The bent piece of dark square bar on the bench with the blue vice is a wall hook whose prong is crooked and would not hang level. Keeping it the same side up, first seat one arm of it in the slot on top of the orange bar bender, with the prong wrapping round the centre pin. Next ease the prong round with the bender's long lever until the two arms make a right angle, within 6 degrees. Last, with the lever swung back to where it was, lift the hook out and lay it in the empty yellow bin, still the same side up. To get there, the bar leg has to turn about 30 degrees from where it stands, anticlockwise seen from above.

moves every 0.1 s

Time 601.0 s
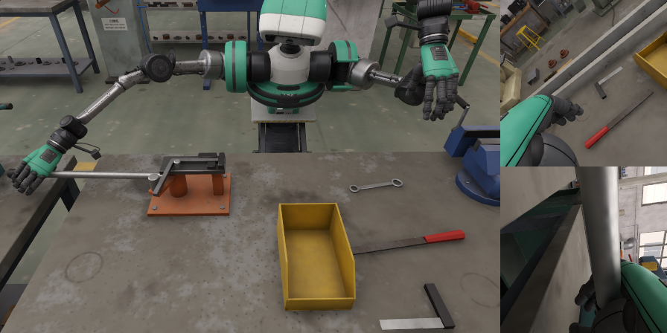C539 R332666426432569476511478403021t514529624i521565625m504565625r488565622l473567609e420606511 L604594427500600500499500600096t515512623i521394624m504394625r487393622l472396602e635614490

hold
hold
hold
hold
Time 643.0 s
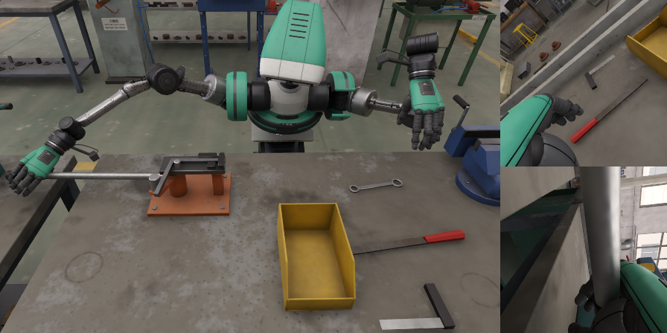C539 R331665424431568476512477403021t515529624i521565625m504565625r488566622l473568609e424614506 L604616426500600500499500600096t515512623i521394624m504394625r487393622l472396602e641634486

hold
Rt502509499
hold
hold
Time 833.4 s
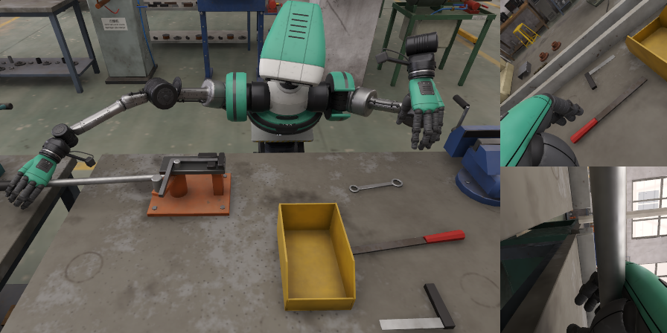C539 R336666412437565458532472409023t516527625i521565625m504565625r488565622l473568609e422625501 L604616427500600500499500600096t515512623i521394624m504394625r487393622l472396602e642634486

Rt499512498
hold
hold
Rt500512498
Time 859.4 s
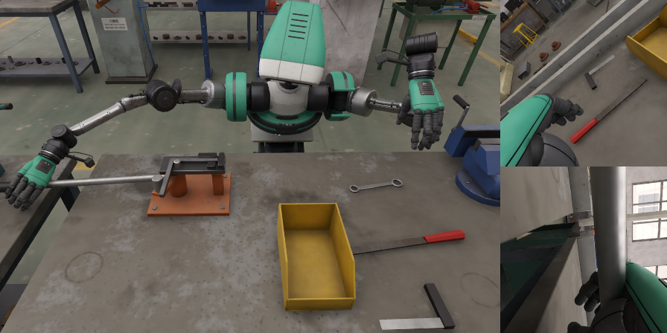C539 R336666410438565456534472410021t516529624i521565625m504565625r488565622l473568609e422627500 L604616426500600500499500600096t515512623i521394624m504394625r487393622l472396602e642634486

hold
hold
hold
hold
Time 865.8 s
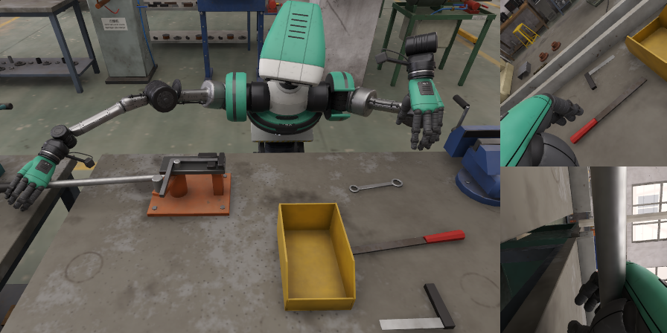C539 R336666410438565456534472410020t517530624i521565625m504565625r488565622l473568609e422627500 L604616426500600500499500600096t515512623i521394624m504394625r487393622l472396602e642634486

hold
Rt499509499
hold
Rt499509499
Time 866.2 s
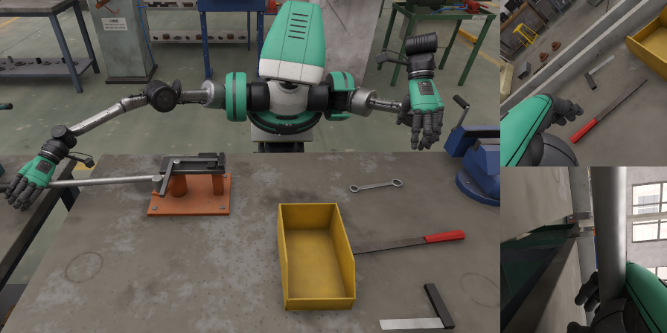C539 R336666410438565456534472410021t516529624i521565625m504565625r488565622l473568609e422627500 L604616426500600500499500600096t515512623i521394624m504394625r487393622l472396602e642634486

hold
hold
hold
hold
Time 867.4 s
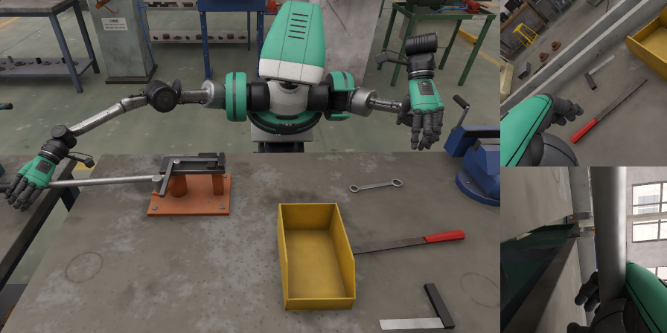C539 R337666410438565456534472410022t516528625i521565625m504565625r488565622l473568609e422627500 L604616426500600500499500600096t515512623i521394624m504394625r487393622l472396602e642634486

hold
hold
hold
hold
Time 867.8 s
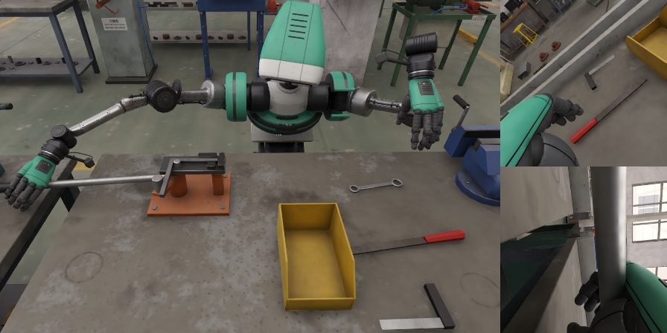C539 R337666410438565456534472410022t516528625i521565625m504565625r488565622l473568609e422627500 L604616426500600500499500600096t515512623i521394624m504394625r487393622l472396602e642634486

hold
hold
hold
hold
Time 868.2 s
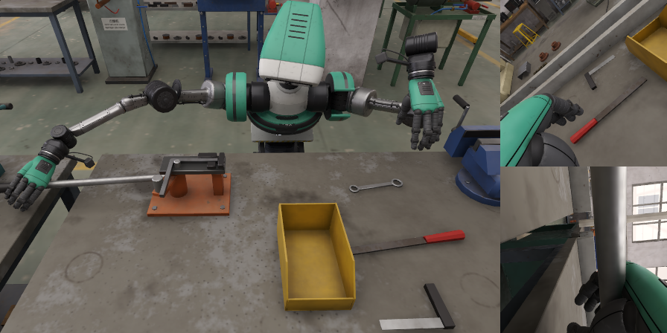C539 R337666410438565456534472410022t516528625i521565625m504565625r488565622l473568609e422627500 L604616426500600500499500600096t515512623i521394624m504394625r487393622l472396602e642634486

hold
hold
hold
Rt500511498
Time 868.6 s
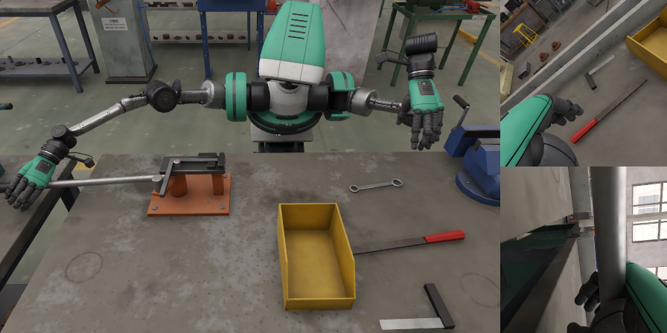C539 R337666410438565456534472410022t516528625i521565625m504565625r488565622l473568609e422627500 L604616426500600500499500600096t515512623i521394624m504394625r487393622l472396602e642634486

hold
hold
Rt500510499
hold
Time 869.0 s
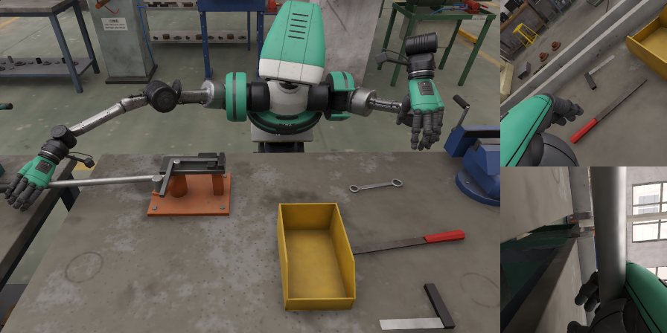C539 R337666410438565456534472410020t516530624i521565625m504565625r488565622l473568609e422627500 L604616426500600500499500600096t515512623i521394624m504394625r487393622l472396602e642634486

Rt500509499
hold
hold
hold
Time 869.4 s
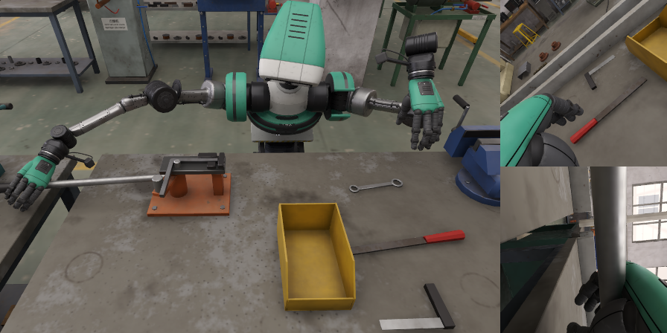C539 R337666410438565456534472410021t516528625i521565625m504565625r488565622l473568609e422627500 L604616426500600500499500600096t515512623i521394624m504394625r487393622l472396602e642634486

hold
hold
hold
R510499481
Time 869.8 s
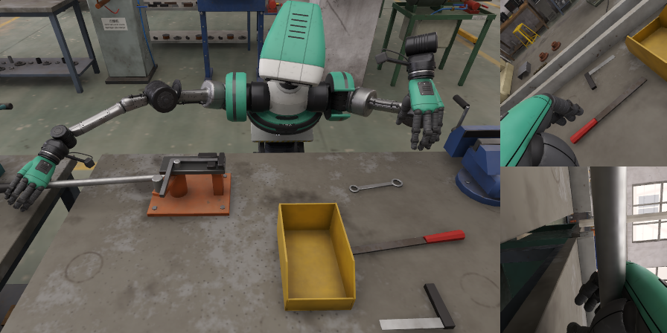C539 R337666409438565456534472410021t516528625i521565625m504565625r488565622l473568609e422627500 L604616426500600500499500600096t515512623i521394624m504394625r487393622l472396602e642634486

hold
hold
R510499482505504503500
hold
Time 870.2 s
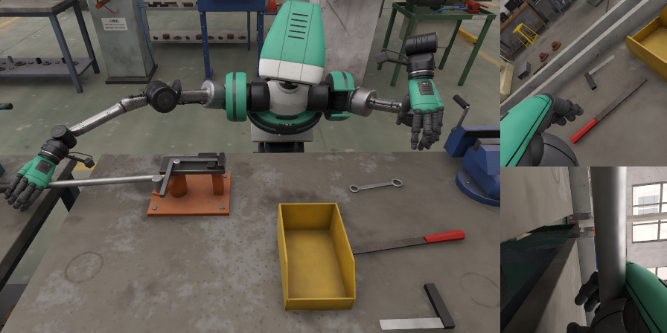C539 R337666409438565456535472411022t517528625i521565625m504565625r488565622l473568609e422628500 L604616426500600500499500600096t515512623i521394624m504394625r487393622l472396602e642634486

hold
hold
hold
R510499481
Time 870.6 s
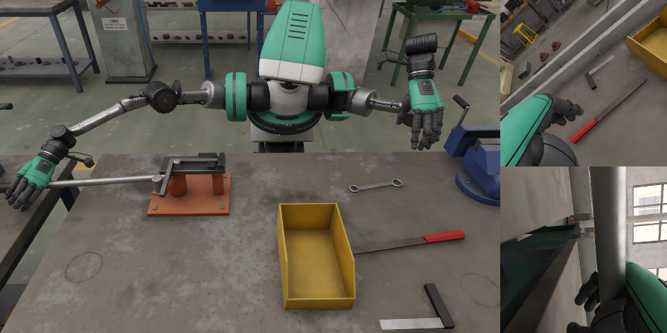C539 R337666409439565456535472410022t517528625i521565625m504565625r488565622l473568609e422628499 L604616426500600500499500600096t515512623i521394624m504394625r487393622l472396602e642634486

hold
R509499481504505503500
hold
hold
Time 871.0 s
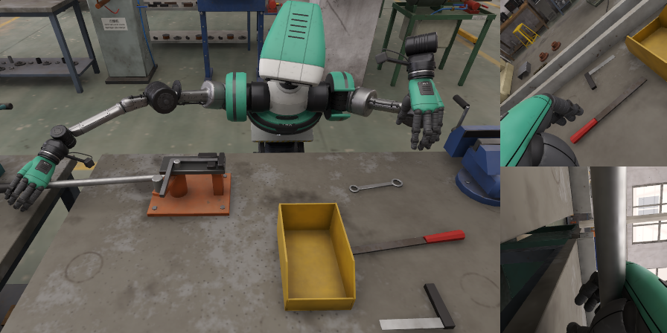C539 R337666409439565456535472411022t517528625i521565625m504565625r488565622l473568609e422628499 L604616426500600500499500600096t515512623i521394624m504394625r487393622l472396602e642634486

hold
R510499482
hold
hold
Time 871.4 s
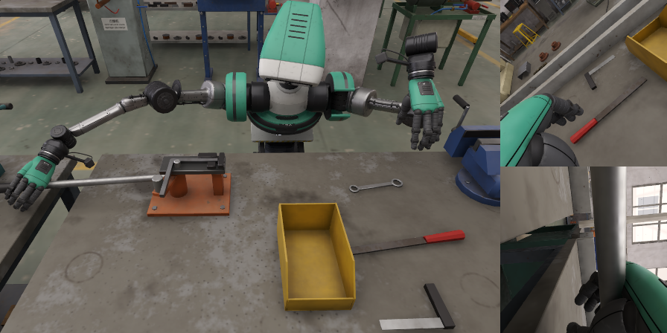C539 R337666409439565456535472411022t517528625i521565625m504565625r488565622l473568609e422628500 L604616426500600500499500600096t515512623i521394624m504394625r487393622l472396602e642634486

hold
hold
hold
hold
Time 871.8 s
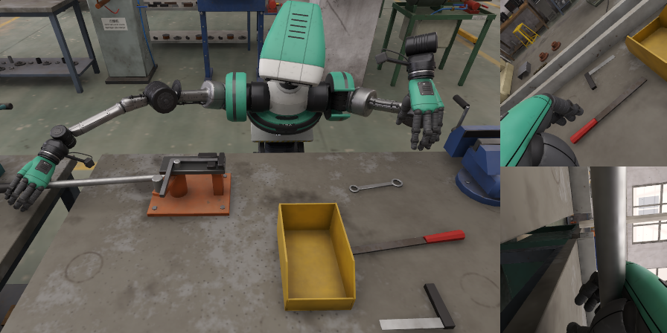C539 R337666409439565456535472411022t517528625i521565625m504565625r488565622l473568609e422628499 L604616426500600500499500600096t515512623i521394624m504394625r487393622l472396602e642634486

hold
hold
hold
Rt500511498
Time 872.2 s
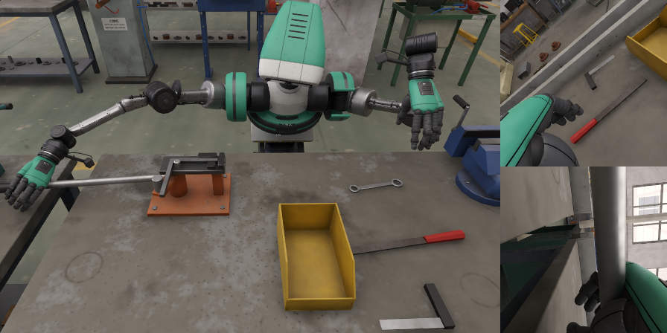C539 R337666409439565456535472411022t517528625i521565625m504565625r488565622l473568609e422628499 L604616426500600500499500600096t515512623i521394624m504394625r487393622l472396602e642634486

hold
hold
Rt499510499
Rt499509499
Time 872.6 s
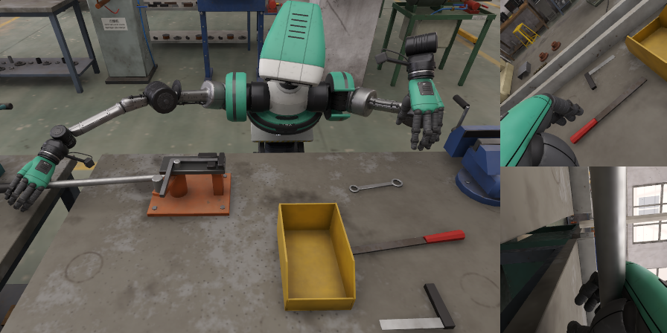C539 R337666409439565456535472411020t517530624i521565625m504565625r488565622l473568609e422628499 L604616426500600500499500600096t515512623i521394624m504394625r487393622l472396602e642634486

hold
hold
hold
hold
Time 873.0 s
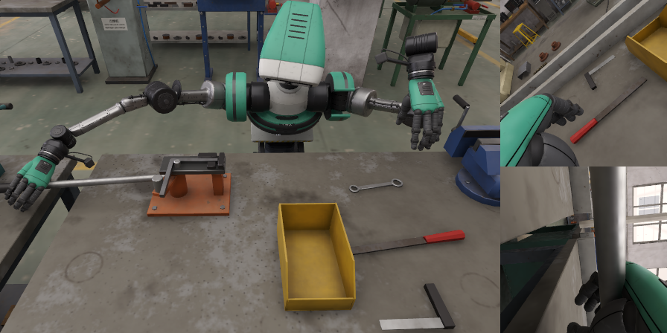C539 R337666409439566456535472411021t516529625i521565625m504565625r488565622l473568609e422628499 L604616426500600500499500600096t515512623i521394624m504394625r487393622l472396602e642634486

R509499481
hold
hold
hold
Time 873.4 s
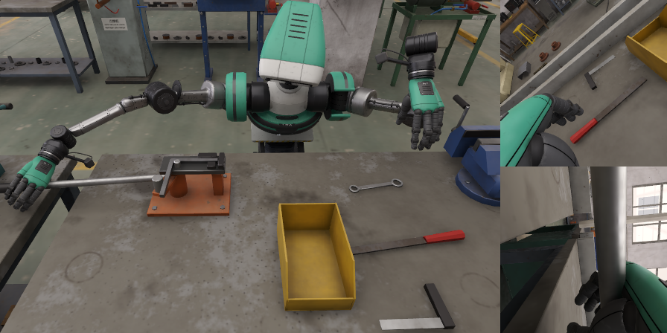C539 R337666409439565456535472411021t516529625i521565625m504565625r488565622l473568609e422628499 L604616426500600500499500600096t515512623i521394624m504394625r487393622l472396602e642634486

hold
hold
hold
R510499481
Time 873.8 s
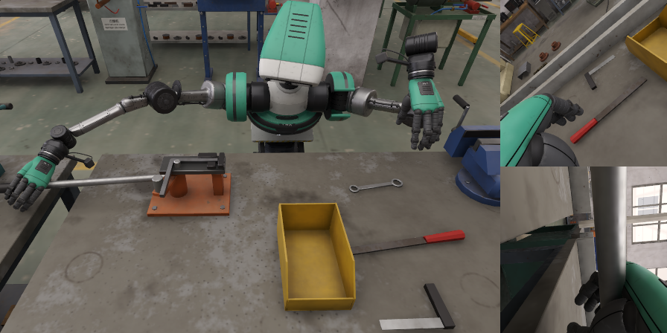C539 R337666409438565455535472411021t516529625i521565625m504565625r488565622l473568609e422628499 L604616426500600500499500600096t515512623i521394624m504394625r487393622l472396602e642634486

hold
hold
hold
hold
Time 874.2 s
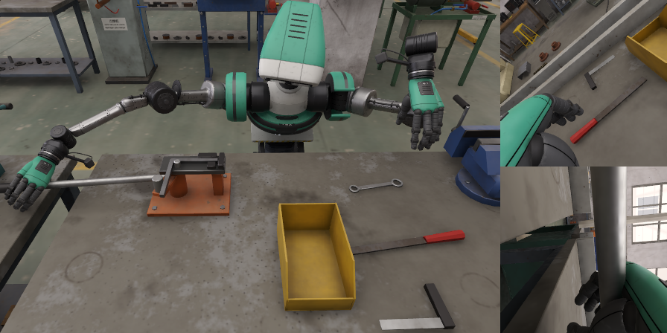C539 R337666409439565455535472411021t516529625i521565625m504565625r488565622l473568609e422628499 L604616426500600500499500600096t515512623i521394624m504394625r487393622l472396602e642634486

hold
hold
hold
hold
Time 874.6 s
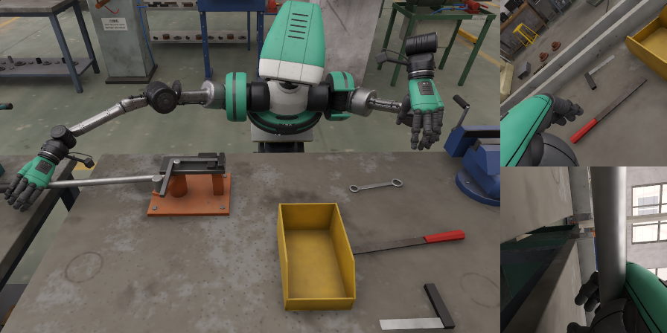C539 R337666409439565455535472411021t516529625i521565625m504565625r488565622l473568609e422628499 L604616426500600500499500600096t515512623i521394624m504394625r487393622l472396602e642634486

hold
hold
hold
hold
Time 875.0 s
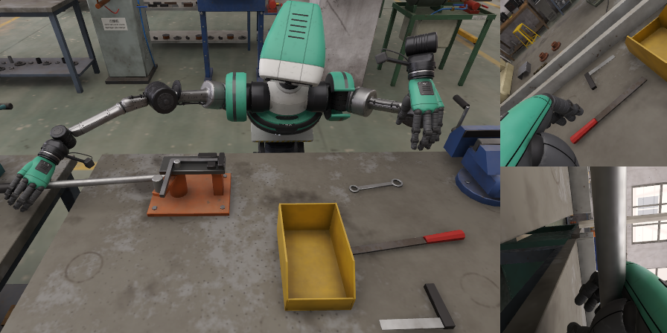C539 R337666409439565455535472411021t516529625i521565625m504565625r488565622l473568609e422628499 L604616426500600500499500600096t515512623i521394624m504394625r487393622l472396602e642634486

hold
hold
hold
hold
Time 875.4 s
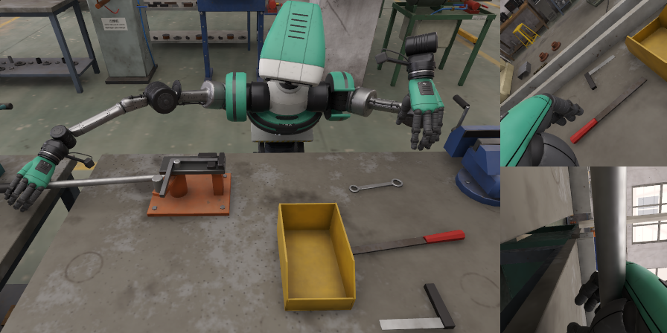C539 R337666409439565455535472411021t516529625i521565625m504565625r488565622l473568609e422628499 L604616426500600500499500600096t515512623i521394624m504394625r487393622l472396602e642634486

hold
hold
hold
hold
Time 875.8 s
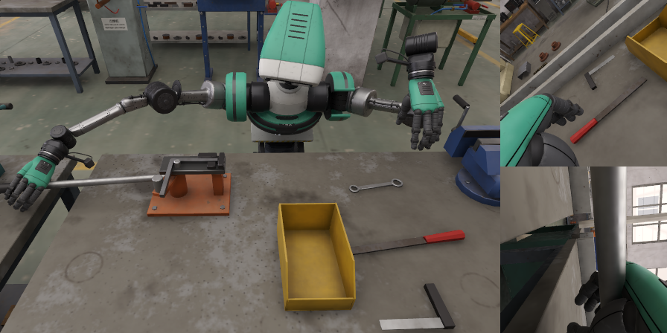C539 R337666409439565455535472411021t516529625i521565625m504565625r488565622l473568609e422628499 L604616426500600500499500600096t515512623i521394624m504394625r487393622l472396602e642634486

hold
hold
hold
hold
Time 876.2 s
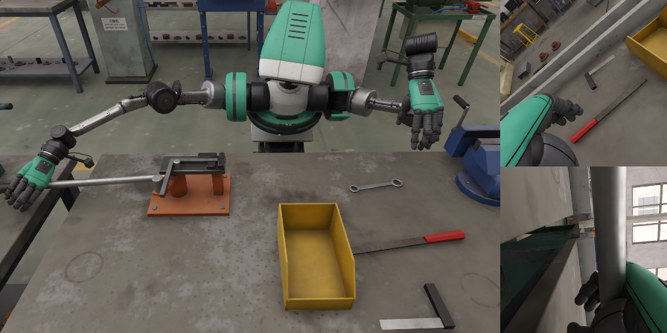C539 R337666409439565455535472411021t516529625i521565625m504565625r488565622l473568609e422628499 L604616426500600500499500600096t515512623i521394624m504394625r487393622l472396602e642634486

hold
hold
hold
hold
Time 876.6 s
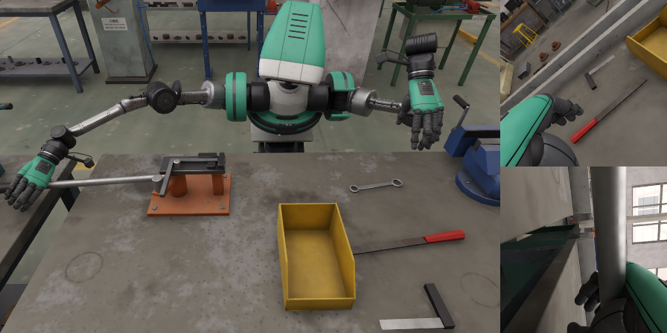C539 R337666409439565455535472411021t516529625i521565625m504565625r488565622l473568609e422628499 L604616426500600500499500600096t515512623i521394624m504394625r487393622l472396602e642634486

hold
hold
hold
hold
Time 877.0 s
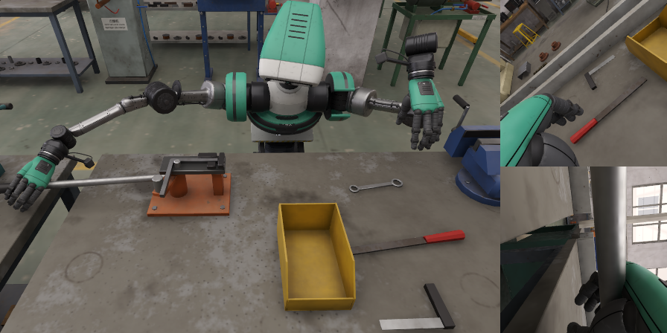C539 R337666409439565455535472411021t516529625i521565625m504565625r488565622l473568609e422628499 L604616426500600500499500600096t515512623i521394624m504394625r487393622l472396602e642634486

hold
hold
hold
hold
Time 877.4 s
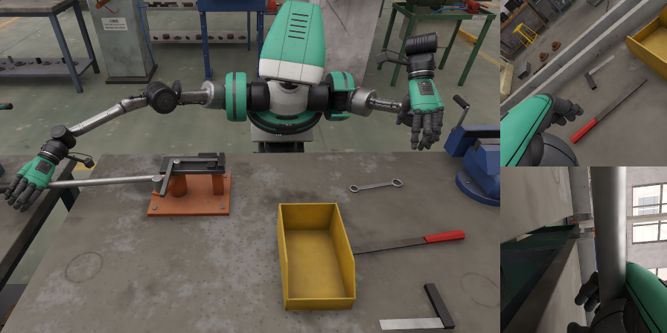C539 R337666409439565456535472411021t516529625i521565625m504565625r488565622l473568609e422628499 L604616426500600500499500600096t515512623i521394624m504394625r487393622l472396602e642634486

hold
hold
hold
hold
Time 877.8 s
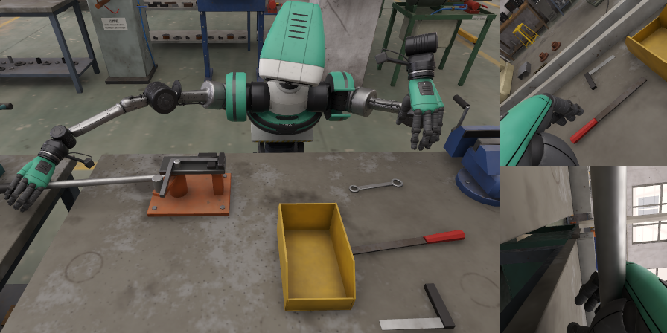C539 R337666409439565456535472411021t516529625i521565625m504565625r488565622l473568609e422628499 L604616426500600500499500600096t515512623i521394624m504394625r487393622l472396602e642634486

hold
hold
hold
hold
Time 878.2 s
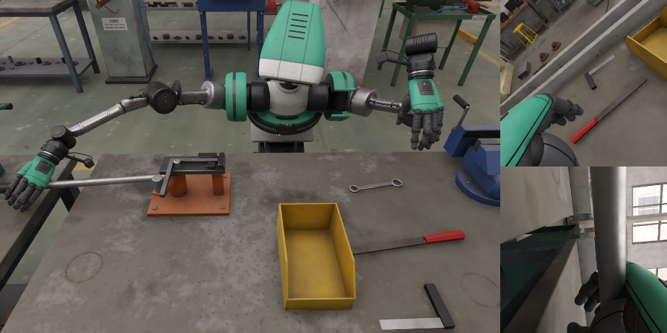C539 R337666409439565456535472411021t516529625i521565625m504565625r488565622l473568609e422628499 L604616426500600500499500600096t515512623i521394624m504394625r487393622l472396602e642634486

hold
hold
hold
hold
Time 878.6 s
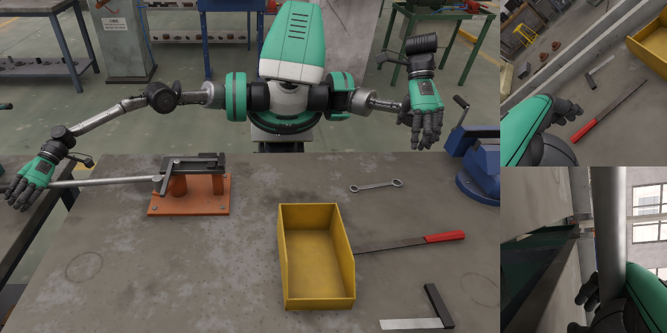C539 R337666409439565456535472411021t516529625i521565625m504565625r488565622l473568609e422628499 L604616426500600500499500600096t515512623i521394624m504394625r487393622l472396602e642634486

R510499481505504503500
hold
hold
R510499482504505503500
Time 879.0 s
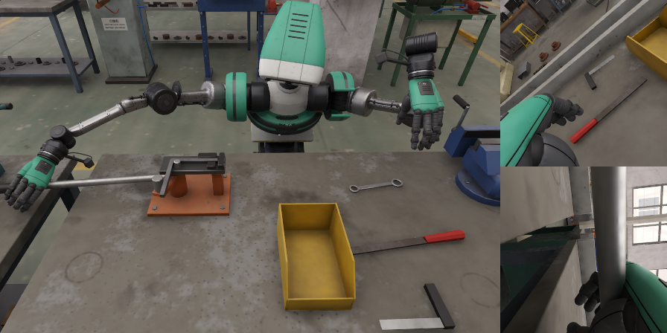C539 R337666409439565455536472411021t516528625i521565625m504565625r488565622l473568609e422629499 L604616426500600500499500600096t515512623i521394624m504394625r487393622l472396602e642634486

hold
hold
hold
hold
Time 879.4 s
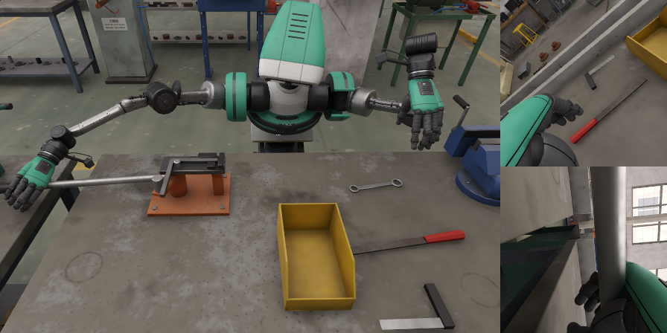C539 R337666409439565455535472411021t516529625i521565625m504565625r488565622l473568609e422628499 L604616426500600500499500600096t515512623i521394624m504394625r487393622l472396602e642634486

hold
hold
hold
hold
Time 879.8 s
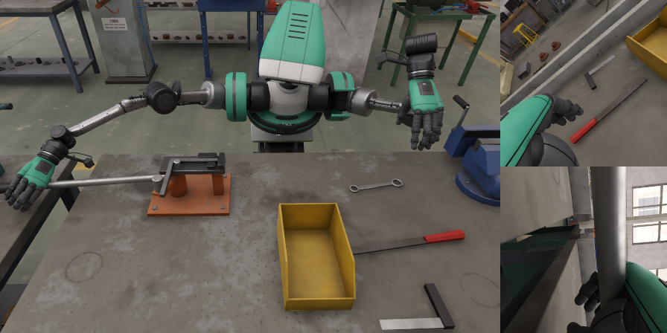C539 R337666409439565455535472411021t516529625i521565625m504565625r488565622l473568609e422628499 L604616426500600500499500600096t515512623i521394624m504394625r487393622l472396602e642634486

R510498481
hold
hold
hold
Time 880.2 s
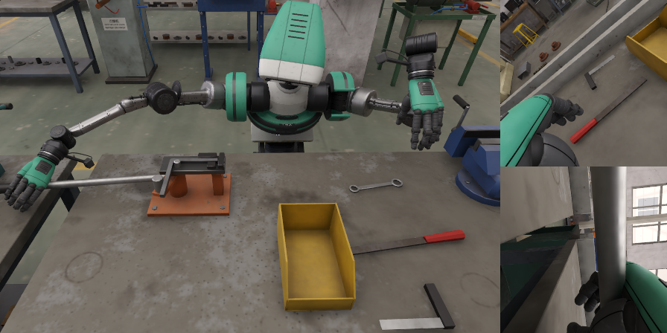C539 R337666409439565455536472411021t516528625i521565625m504565625r488565622l473568609e422628499 L604616426500600500499500600096t515512623i521394624m504394625r487393622l472396602e642634486

R510499482
hold
hold
hold
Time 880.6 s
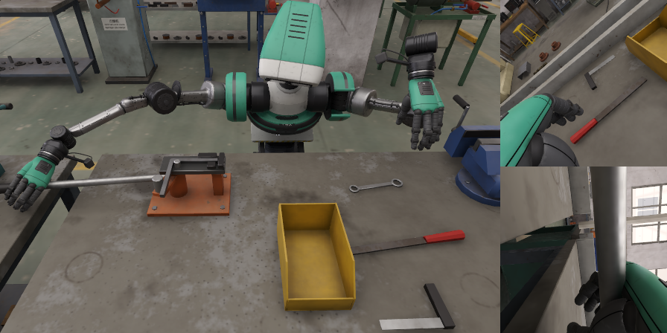C539 R337666409439565455535472411021t516529625i521565625m504565625r488565622l473568609e422628499 L604616426500600500499500600096t515512623i521394624m504394625r487393622l472396602e642634486

hold
hold
hold
hold
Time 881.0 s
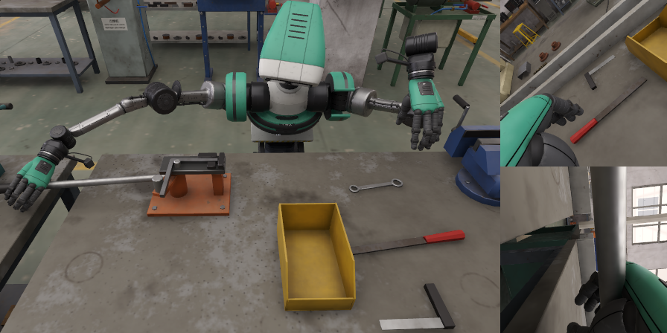C539 R337666409439565455536472411021t516529625i521565625m504565625r488565622l473568609e422628499 L604616426500600500499500600096t515512623i521394624m504394625r487393622l472396602e642634486

hold
hold
hold
hold
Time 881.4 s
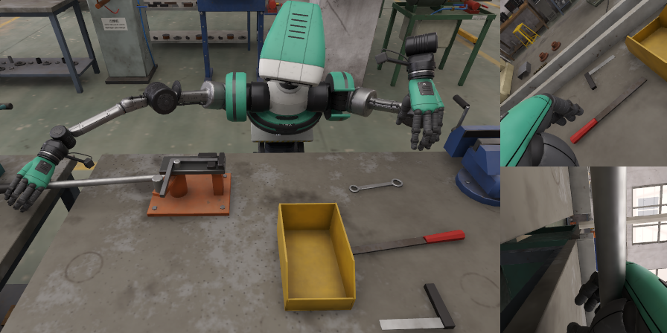C539 R337666409439565455536472411021t516529625i521565625m504565625r488565622l473568609e422628499 L604616426500600500499500600096t515512623i521394624m504394625r487393622l472396602e642634486

hold
hold
R510499481
hold
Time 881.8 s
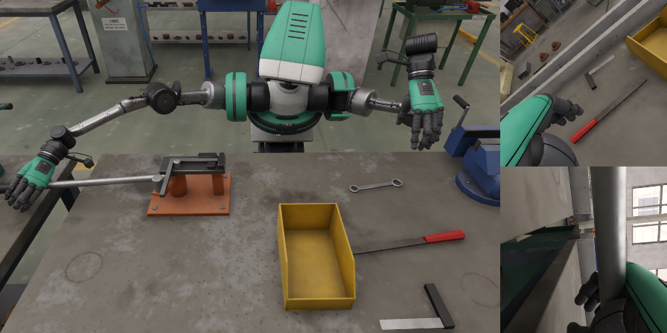C539 R337666409439565455535472411021t516529625i521565625m504565625r488565622l473568609e422628499 L604616426500600500499500600096t515512623i521394624m504394625r487393622l472396602e642634486

hold
hold
hold
hold
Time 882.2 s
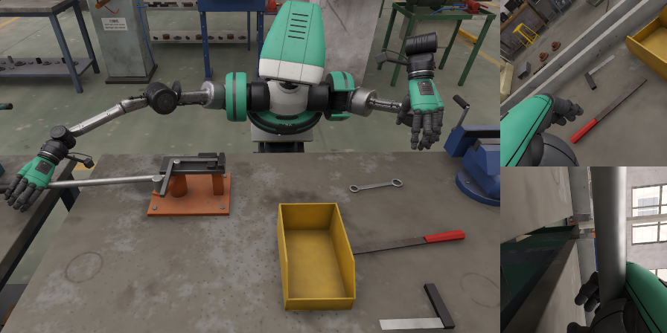C539 R337666409439565455536472411021t516529625i521565625m504565625r488565622l473568609e422629499 L604616426500600500499500600096t515512623i521394624m504394625r487393622l472396602e642634486

hold
hold
hold
hold
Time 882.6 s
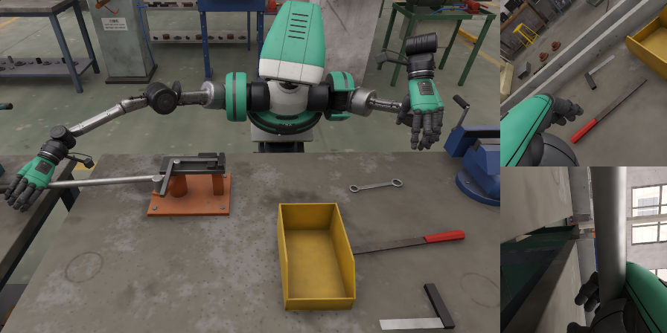C539 R337666409439565455536472411021t516529625i521565625m504565625r488565622l473568609e422629499 L604616426500600500499500600096t515512623i521394624m504394625r487393622l472396602e642634486

hold
hold
hold
hold
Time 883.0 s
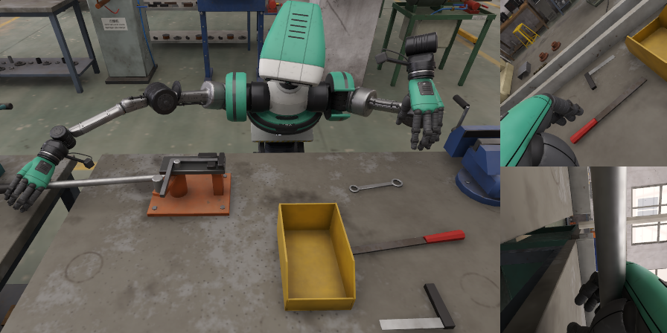C539 R337666409439565455536472411021t516529625i521565625m504565625r488565622l473568609e422629499 L604616426500600500499500600096t515512623i521394624m504394625r487393622l472396602e642634486

hold
hold
R511499481505504503500t500511499
hold
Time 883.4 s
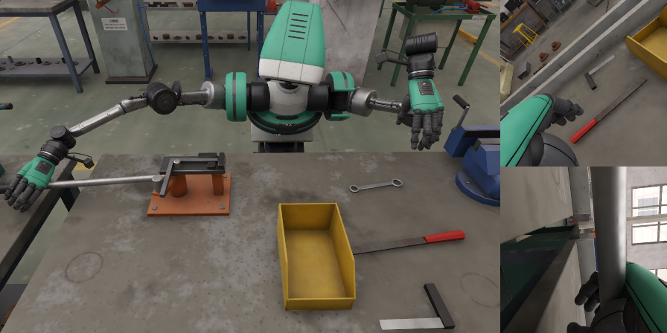C539 R337666409439565455536472411022t516528625i521565625m504565625r488565622l473568609e422629499 L604616426500600500499500600096t515512623i521394624m504394625r487393622l472396602e642634486

hold
Rt500512498
hold
hold
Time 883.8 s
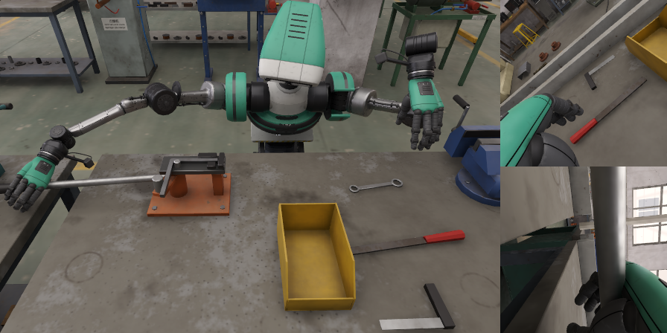C539 R337666409439565455536472411022t516528625i521565625m504565625r488565622l473568609e422629499 L604616426500600500499500600096t515512623i521394624m504394625r487393622l472396602e642634486

hold
Rt500511498
hold
hold
